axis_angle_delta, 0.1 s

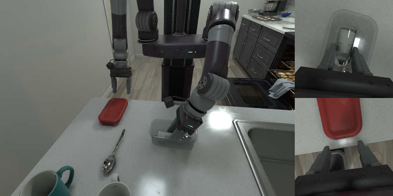R 378 -275 50, 34 0 -94, 0 -100 0, 64. L 619 -10 34, 5 -45 -89, -100 -6 -3, 39. Camera 978 -11 450, -80 -18 -58, -18 98 -5

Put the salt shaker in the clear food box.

right position: 0.0 0.0 0.0
left position: 0.0 0.0 -0.1; rotation: -0.92 0.28 0.27 0.1
